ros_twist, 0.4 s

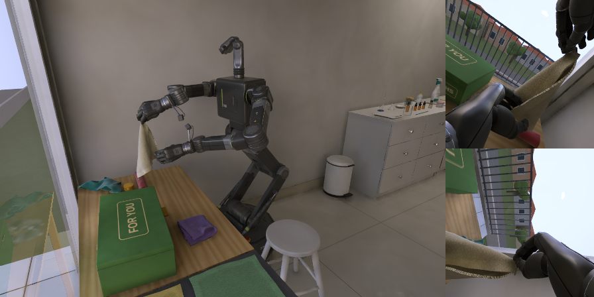R 601 10 1094, 21 -74 -64, 98 16 14, 0, tips 15 50 121, 22 54 125, 3 56 126, -13 49 122, -27 51 109. L 543 29 920, 32 -89 -34, -94 -34 0, 25, tips 15 -28 124, 21 -66 125, 4 -69 125, -12 -67 121, -28 -69 109. Base. Camera 1001 1274 1419, -53 -77 -35, -82 57 -1

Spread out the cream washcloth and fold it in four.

right_twist: {linear: {x: 0.000, y: 0.000, z: 0.000}, angular: {x: 0.00, y: 0.00, z: 0.00}}
right_gripper: {position: 0.000}
right_thumb: {thumb_x: 0.000, thumb_y: 0.000, thumb_z: 0.000}
right_index: {index_x: 0.000, index_y: 0.000, index_z: 0.000}
right_middle: {middle_x: 0.000, middle_y: 0.000, middle_z: 0.000}
right_ring: {ring_x: 0.000, ring_y: 0.000, ring_z: 0.000}
right_little: {little_x: 0.000, little_y: 0.000, little_z: 0.000}
left_twist: {linear: {x: 0.000, y: 0.000, z: 0.000}, angular: {x: 0.00, y: 0.00, z: 0.00}}
left_gripper: {position: 0.019}
left_thumb: {thumb_x: -0.001, thumb_y: 0.001, thumb_z: 0.002}
left_index: {index_x: 0.000, index_y: 0.003, index_z: 0.001}
left_middle: {middle_x: 0.000, middle_y: 0.007, middle_z: 0.002}
left_ring: {ring_x: 0.000, ring_y: 0.011, ring_z: 0.000}
left_little: {little_x: 0.000, little_y: 0.011, little_z: 0.000}
cmd_vel: {linear: {x: 0.000, y: 0.000}, angular: {z: 0.000}}
